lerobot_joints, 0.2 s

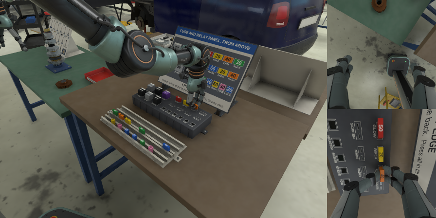R joints 25 33 49 30 -73 2, 514 -546 934, 9 -4 -99, 91 -40 10, 2, tips 0 -9 144, 12 10 146, -12 9 146. L joints 23 21 92 21 -114 91, 513 361 1084, 0 0 -100, 0 -100 0, 126, tips 0 75 145, 12 -74 147, -12 -74 147. Torso joints 932. Base. Camera -226 -625 1442, 78 23 -59, 29 -96 1
{"right_j1.pos": 25.2, "right_j2.pos": 32.9, "right_j3.pos": 48.6, "right_j4.pos": 29.9, "right_j5.pos": -73.5, "right_j6.pos": 2.3, "right_grip.pos": 2, "right_thumb_x.pos": 0.0, "right_thumb_y.pos": -9.3, "right_thumb_z.pos": 144.3, "right_index_x.pos": 11.5, "right_index_y.pos": 10.4, "right_index_z.pos": 146.1, "right_middle_x.pos": -11.5, "right_middle_y.pos": 9.5, "right_middle_z.pos": 146.4, "left_j1.pos": 22.5, "left_j2.pos": 21.1, "left_j3.pos": 91.6, "left_j4.pos": 21.4, "left_j5.pos": -114.0, "left_j6.pos": 90.7, "left_grip.pos": 100, "left_thumb_x.pos": 0.0, "left_thumb_y.pos": 75.1, "left_thumb_z.pos": 145.4, "left_index_x.pos": 11.5, "left_index_y.pos": -74.1, "left_index_z.pos": 146.5, "left_middle_x.pos": -11.5, "left_middle_y.pos": -74.1, "left_middle_z.pos": 146.5, "t1.pos": 931.6, "forward.pos": 0.0, "left.pos": 0.0, "turn_left.pos": 0.0}

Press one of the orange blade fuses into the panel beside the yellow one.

{"right_j1.pos": 26.3, "right_j2.pos": 32.1, "right_j3.pos": 44.9, "right_j4.pos": 29.3, "right_j5.pos": -71.3, "right_j6.pos": 1.0, "right_grip.pos": 0, "right_thumb_x.pos": 0.0, "right_thumb_y.pos": 19.9, "right_thumb_z.pos": 125.6, "right_index_x.pos": 11.5, "right_index_y.pos": -14.7, "right_index_z.pos": 132.1, "right_middle_x.pos": -11.5, "right_middle_y.pos": -16.0, "right_middle_z.pos": 132.7, "left_j1.pos": 22.9, "left_j2.pos": 20.7, "left_j3.pos": 91.3, "left_j4.pos": 20.8, "left_j5.pos": -114.2, "left_j6.pos": 90.5, "left_grip.pos": 100, "left_thumb_x.pos": 0.0, "left_thumb_y.pos": 75.2, "left_thumb_z.pos": 145.4, "left_index_x.pos": 11.5, "left_index_y.pos": -74.1, "left_index_z.pos": 146.5, "left_middle_x.pos": -11.5, "left_middle_y.pos": -74.1, "left_middle_z.pos": 146.5, "t1.pos": 931.1, "forward.pos": -0.1, "left.pos": -0.1, "turn_left.pos": 0.0}
